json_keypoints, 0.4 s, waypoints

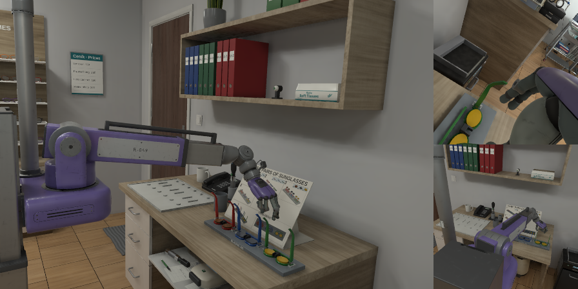R 684 -208 191, 16 -1 -99, -2 -100 1, 55, tips 15 12 122, 24 82 123, 7 82 123, -9 31 78, -18 32 70. Base. Camera -136 -1061 618, 55 82 -15, 83 -56 4
{"arm": {"points": [664.7, -207.4, 309.2, 684.9, -170.8, 190.6, 683.6, -245.9, 191.0], "thumb": [15.0, 12.2, 122.5], "index": [23.9, 82.4, 123.1], "middle": [6.6, 82.3, 123.2], "ring": [-9.0, 31.4, 78.3], "little": [-18.0, 32.0, 69.7]}, "base": [0.0, 0.0, 0.000]}

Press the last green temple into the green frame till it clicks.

{"arm": {"points": [667.2, -207.9, 303.7, 687.3, -170.7, 185.3, 686.1, -245.6, 185.3], "thumb": [15.6, 12.0, 122.4], "index": [23.9, 82.1, 122.9], "middle": [6.6, 82.5, 123.2], "ring": [-9.1, 31.2, 77.4], "little": [-17.7, 32.1, 70.4]}, "base": [0.0, -0.1, 0.000]}
